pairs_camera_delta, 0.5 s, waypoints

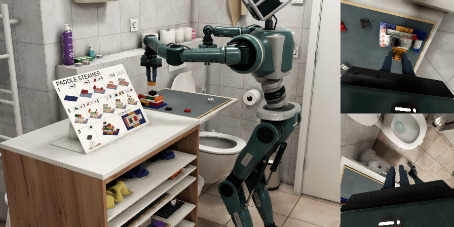R 238 -322 2595, 1 95 30, 96 -9 26, 12. L -101 -184 2195, 1 95 30, -83 -16 54, 25. Base. Camera 1506, 0 -95 -30

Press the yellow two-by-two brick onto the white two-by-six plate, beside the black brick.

R: position x=+0 y=+0 z=+0 | L: position x=-35 y=+35 z=+15 rotation rx=+0.0 ry=-1.7 rz=+0.5 grip=-25 | base forward=+0 left=+0 turn_left=+0.0
